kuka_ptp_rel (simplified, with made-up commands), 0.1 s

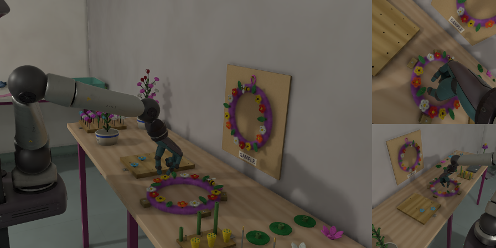R joints 96 37 82 104 -39 49 1, 443 -223 78, -21 2 -98, 98 -8 -21, 8, tips 16 30 124, 16 62 125, 6 44 74, -10 40 66, -21 39 59. Torso joints 466. Base. Camera -92 -1206 557, 51 82 -26, 85 -52 3

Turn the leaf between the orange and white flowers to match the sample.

PTP_REL {A1 -0.11, A2 -2.46, A3 -1.18, A4 1.12, A5 0.22, A6 -1.67, A7 4.20}
GRIP(10.5)
